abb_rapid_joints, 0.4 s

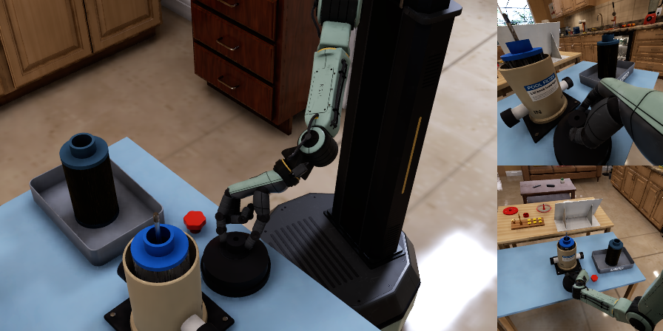R joints -50 -3 69 -63 -48 149, 485 267 100, 49 47 -73, 69 -72 0, 20, tips 19 28 148, 20 83 150, 8 52 81, -13 49 72. Torso joints 842. Camera 904 1093 1155, -35 -65 -67, -88 47 1
MoveAbsJ [-50.5,-3.3,69.1,-62.9,-48.3,149.1], vmax, fine, tool0;
g_MoveTo 20.2;
Set_thumb [18.9,28.2,148.4];
Set_index [19.8,83.3,149.7];
Set_middle [8.3,51.7,80.8];
Set_ring [-13.3,48.7,72.4];
Set_torso [842.3];

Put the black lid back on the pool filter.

MoveAbsJ [-50.0,-7.6,85.2,-54.6,-53.5,135.3], vmax, fine, tool0;
g_MoveTo 5.3;
Set_thumb [20.8,44.7,145.0];
Set_index [22.2,66.3,145.7];
Set_middle [8.3,52.7,76.6];
Set_ring [-13.3,49.8,69.1];
